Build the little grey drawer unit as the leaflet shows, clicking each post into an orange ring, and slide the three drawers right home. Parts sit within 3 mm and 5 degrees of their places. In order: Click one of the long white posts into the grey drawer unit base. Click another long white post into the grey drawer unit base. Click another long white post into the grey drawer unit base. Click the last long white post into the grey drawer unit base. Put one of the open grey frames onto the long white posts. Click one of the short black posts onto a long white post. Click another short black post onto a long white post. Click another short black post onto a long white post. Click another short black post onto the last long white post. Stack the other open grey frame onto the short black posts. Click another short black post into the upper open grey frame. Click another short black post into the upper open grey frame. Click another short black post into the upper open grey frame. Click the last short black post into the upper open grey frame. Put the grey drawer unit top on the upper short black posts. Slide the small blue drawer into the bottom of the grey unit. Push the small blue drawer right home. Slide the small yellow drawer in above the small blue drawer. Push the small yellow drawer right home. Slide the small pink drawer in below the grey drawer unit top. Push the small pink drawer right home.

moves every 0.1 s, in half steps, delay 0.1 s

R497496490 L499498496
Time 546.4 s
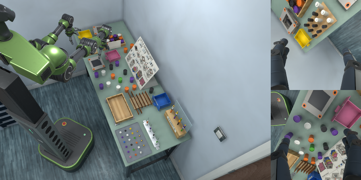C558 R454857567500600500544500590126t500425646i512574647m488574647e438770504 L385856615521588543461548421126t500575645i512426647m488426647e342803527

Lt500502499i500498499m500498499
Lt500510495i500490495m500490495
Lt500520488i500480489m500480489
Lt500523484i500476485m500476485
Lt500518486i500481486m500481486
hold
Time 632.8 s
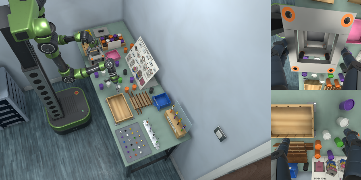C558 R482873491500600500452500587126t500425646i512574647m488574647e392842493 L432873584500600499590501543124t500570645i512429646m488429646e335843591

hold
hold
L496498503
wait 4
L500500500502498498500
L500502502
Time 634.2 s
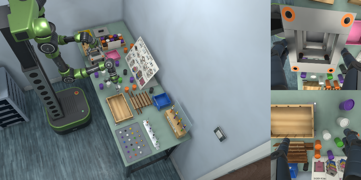C558 R482873491500600500452500587126t500425646i512574647m488574647e392842493 L432876585500600501590499544124t500570645i512429646m488429646e334843591

L498512500
hold
hold
hold
L498500500t500462504i500532505m500534505
L498498500t500487503i500511503m500511503
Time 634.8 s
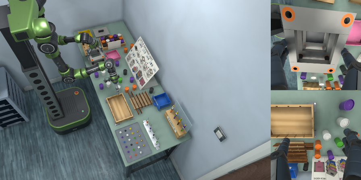C558 R482873491500600500452500587126t500425646i512574647m488574647e392842493 L432877585500600501590499544124t500570645i512429646m488429646e334843591

Lt500501500i500499500m500499500
Lt500502500i500498500m500498500
Lt500502500i500497500m500497500
Lt500503501i500497500m500497500
Lt500511496i500492496m500491496
Lt500508497i500494497m500494497
Li500496498
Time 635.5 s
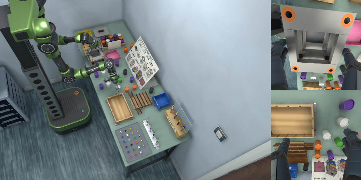C558 R482873491500600500452500587126t500425646i512574647m488574647e392842493 L432877585500600501590499544126t500577644i512423645m488422645e334843591

Lm500500499
hold
L498496500
L498478500
L496456503t500494503i500505503m500502502
L493432519t500486504i500513504m500509504
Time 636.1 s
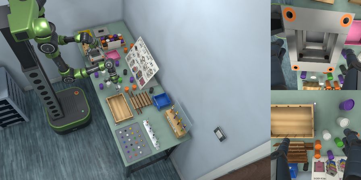C558 R482873491500600500452500587126t500425646i512574647m488574647e392842493 L432875585500600501590499544126t500582642i512419643m488420642e334843591

L488422540i500513503m500510504
L481448572500498500500t500490502i500510502m500510503
L472486597500496500500t500488500i500512500m500511501
L469524612500494500500t500489499i500513500m500513500
L467542616500494500500t500490499i500512500m500512500
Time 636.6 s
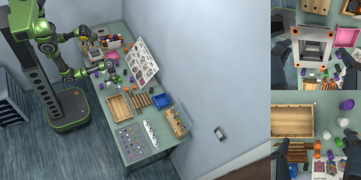C558 R482873491500600500452499587126t500425646i512574647m488574647e392842493 L429866597500600500590499545109t500562646i512438647m488435647e334843591

L467552616500490500500t500489500i500512500m500511500
L469556616502486500500t500487500i500512500m500512500
L469556616502476500500t500487500i500512500m500512500
L469558616502468500500t500488500i500512500m500512500
L469558616500462500500t500488500i500512500m500512500
